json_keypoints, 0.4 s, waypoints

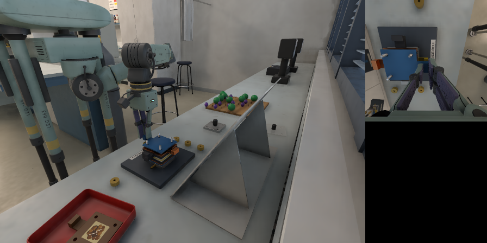R 544 0 99, 0 0 -100, -100 1 0, 11. Base. Camera 953 -372 386, -52 75 -42, 82 57 -1
{"arm": {"points": [544.6, -0.3, 218.9, 559.8, -0.3, 98.9, 528.8, 0.0, 98.9]}, "base": [0.0, 0.0, 0.000]}

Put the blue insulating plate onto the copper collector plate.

{"arm": {"points": [544.5, -0.2, 211.7, 554.3, -0.3, 91.7, 534.3, -0.1, 91.8]}, "base": [-0.2, -0.2, 0.000]}
